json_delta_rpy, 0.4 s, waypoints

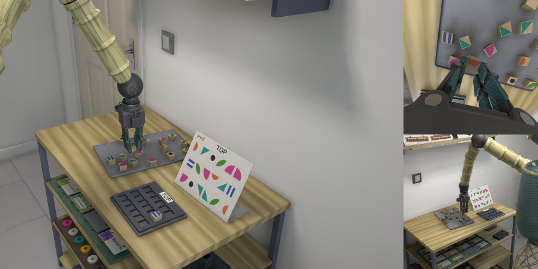R 685 -268 91, 1 0 -100, 77 -63 0, 25. Base. Camera -412 -933 825, 83 30 -47, 36 -93 4

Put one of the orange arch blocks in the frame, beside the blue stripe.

{"arm": {"position": {"x": -34.8, "y": -39.3, "z": 0.0}, "rotation": {"roll": 0.1, "pitch": -0.1, "yaw": -29.0}, "grip": 0.13}}
